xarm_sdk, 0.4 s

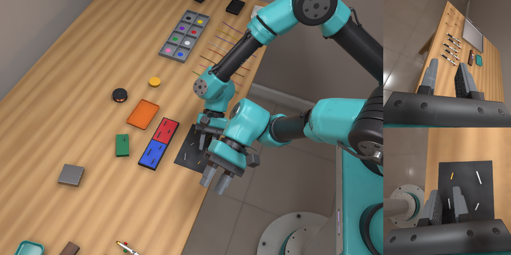R 596 -11 34, 0 71 -71, 100 0 0, 22. L 555 226 229, 27 84 -47, 89 -3 45, 32. Camera 565 677 1079, 7 -58 -81, -97 -21 6
right.set_servo_cartesian([595.9, -11.0, 33.7, 179.6, -44.8, 90.4])
right.set_gripper_position(203)
left.set_servo_cartesian([555.0, 225.9, 229.0, 136.2, -49.5, 124.1])
left.set_gripper_position(288)

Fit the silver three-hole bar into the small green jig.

right.set_servo_cartesian([596.0, -9.9, 26.5, 179.7, -44.8, 90.3])
